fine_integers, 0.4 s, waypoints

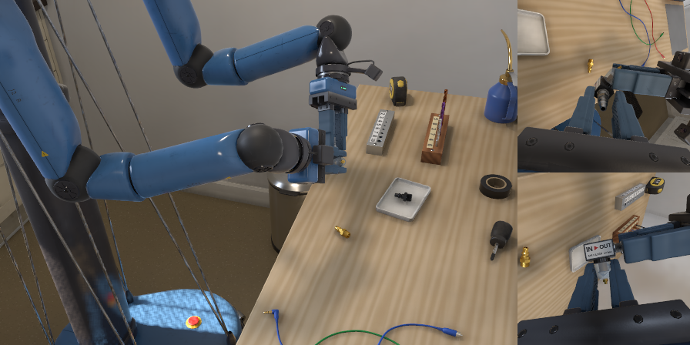R 533 63 145, 40 73 -55, -17 65 74, 20. L 513 109 153, 18 -65 -73, -45 -72 53, 27. Camera 735 -799 769, -32 74 -59, 94 35 -6
53277,6259,14480,293,24335,11588,2000,51325,10925,15324,23917,-4898,4339,2664

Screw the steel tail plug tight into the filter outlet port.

53269,6256,14499,340,24363,11667,45,51327,10917,15347,23915,-4920,4343,864
